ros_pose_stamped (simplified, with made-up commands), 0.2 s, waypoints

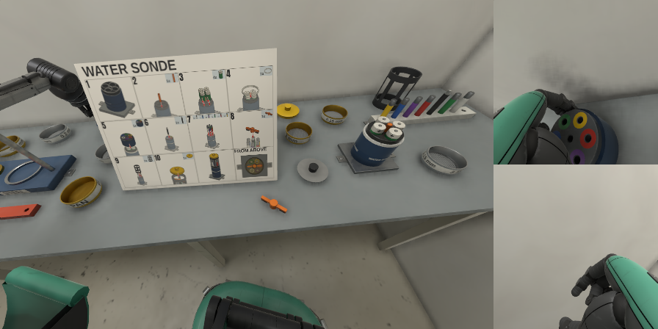R 481 -95 686, 58 0 -82, 82 -1 58, 17, tips 15 24 124, 15 70 126, 6 43 74, -10 40 66, -22 39 60. L 564 623 38, -1 0 -100, -67 -74 1, 82, tips 15 2 125, 24 -96 126, 6 -96 126, -10 -40 65, -21 -39 59. Base. Head 13 38. Camera 187 19 387, 60 18 -78, 22 -97 -5
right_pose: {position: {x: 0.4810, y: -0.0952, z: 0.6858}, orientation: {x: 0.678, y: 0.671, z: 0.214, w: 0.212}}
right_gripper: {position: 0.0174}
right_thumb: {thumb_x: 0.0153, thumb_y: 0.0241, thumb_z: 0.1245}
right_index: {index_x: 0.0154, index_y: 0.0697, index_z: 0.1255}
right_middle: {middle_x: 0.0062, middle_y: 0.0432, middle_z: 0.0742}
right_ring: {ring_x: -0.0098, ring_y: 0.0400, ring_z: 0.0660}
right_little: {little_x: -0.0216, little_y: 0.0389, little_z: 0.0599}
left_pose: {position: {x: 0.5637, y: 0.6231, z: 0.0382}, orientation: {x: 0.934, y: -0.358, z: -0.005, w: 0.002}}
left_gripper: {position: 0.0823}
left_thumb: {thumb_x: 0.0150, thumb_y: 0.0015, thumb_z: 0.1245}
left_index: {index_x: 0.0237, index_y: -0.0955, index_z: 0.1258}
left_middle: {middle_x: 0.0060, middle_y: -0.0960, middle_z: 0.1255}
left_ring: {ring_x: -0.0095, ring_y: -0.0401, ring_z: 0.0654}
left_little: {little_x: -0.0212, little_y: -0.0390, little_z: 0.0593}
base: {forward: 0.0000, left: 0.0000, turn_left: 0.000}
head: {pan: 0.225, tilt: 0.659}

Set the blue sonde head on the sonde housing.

right_pose: {position: {x: 0.4812, y: -0.0954, z: 0.6857}, orientation: {x: 0.678, y: 0.671, z: 0.214, w: 0.212}}
right_gripper: {position: 0.0176}
right_thumb: {thumb_x: 0.0152, thumb_y: 0.0242, thumb_z: 0.1245}
right_index: {index_x: 0.0153, index_y: 0.0699, index_z: 0.1255}
right_middle: {middle_x: 0.0062, middle_y: 0.0433, middle_z: 0.0744}
right_ring: {ring_x: -0.0099, ring_y: 0.0399, ring_z: 0.0659}
right_little: {little_x: -0.0213, little_y: 0.0389, little_z: 0.0599}
left_pose: {position: {x: 0.5637, y: 0.6232, z: 0.0383}, orientation: {x: 0.934, y: -0.358, z: -0.005, w: 0.002}}
left_gripper: {position: 0.0659}
left_thumb: {thumb_x: 0.0160, thumb_y: -0.0195, thumb_z: 0.1255}
left_index: {index_x: 0.0227, index_y: -0.0870, index_z: 0.1264}
left_middle: {middle_x: 0.0060, middle_y: -0.0860, middle_z: 0.1255}
left_ring: {ring_x: -0.0095, ring_y: -0.0401, ring_z: 0.0628}
left_little: {little_x: -0.0202, little_y: -0.0390, little_z: 0.0563}
base: {forward: 0.0000, left: 0.0001, turn_left: 0.000}
